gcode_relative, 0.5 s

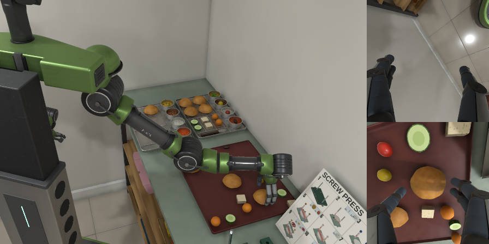R 257 -814 895, 0 0 -100, -89 -46 0, 90, tips 0 -54 146, 12 53 147, -12 53 147. L 414 293 735, 37 7 -93, -93 11 -36, 126, tips 0 75 145, 12 -74 147, -12 -74 147. Base. Camera -820 -727 2002, 78 20 -59, 26 -96 3

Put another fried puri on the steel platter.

T1 G91 G1 X-0.5 Y0.0 Z-16.2 A0.0 B0.0 C0.0 S89.8
T1 M100 (middle) 0.0 -0.4 -1.0
